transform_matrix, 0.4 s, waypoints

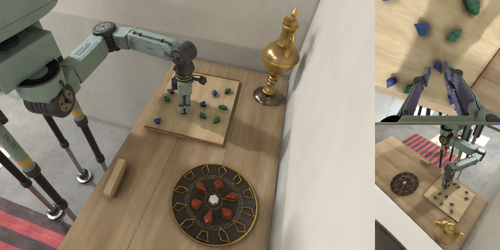R 533 323 51, 0 0 -100, 52 -85 0, 31. Base. Camera 862 -341 794, -28 59 -76, 90 43 0
matrix: 0.853 0.522 -0.004 0.533 0.522 -0.853 -0.005 0.323 -0.006 0.002 -1.000 0.051; gripper: 0.031
base: 0.000 0.000 0.000

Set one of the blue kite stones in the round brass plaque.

matrix: 0.853 0.523 -0.005 0.534 0.523 -0.853 -0.004 0.322 -0.006 0.001 -1.000 0.035
